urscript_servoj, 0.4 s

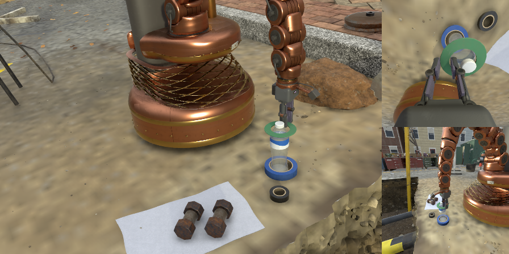R joints -2 19 -4 27 15 5 -20, 526 42 186, -1 0 -100, 25 -97 0, 24. Torso joints 95. Camera 1241 -739 802, -75 43 -51, 55 82 -12
servoj([-0.0400, 0.3385, -0.0707, 0.4628, 0.2630, 0.0958, -0.3469])
rq_move(192)
set_torso([0.095])

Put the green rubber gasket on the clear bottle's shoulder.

servoj([-0.0413, 0.3384, -0.0709, 0.4633, 0.2636, 0.0950, -0.3461])
rq_move(152)
